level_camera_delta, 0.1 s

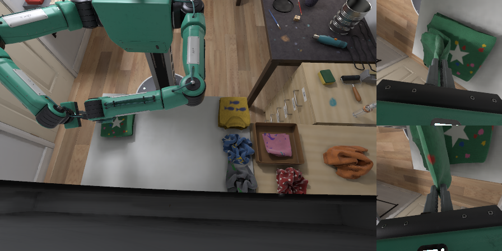R -515 793 377, 0 89 46, 13 45 -88, 7. L -381 791 398, -14 89 44, 13 45 -88, 6. Base. Camera 970, -1 93 37, 100 1 0

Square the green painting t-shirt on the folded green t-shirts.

R498481519492500499498 L498482518492501499498 B500500500
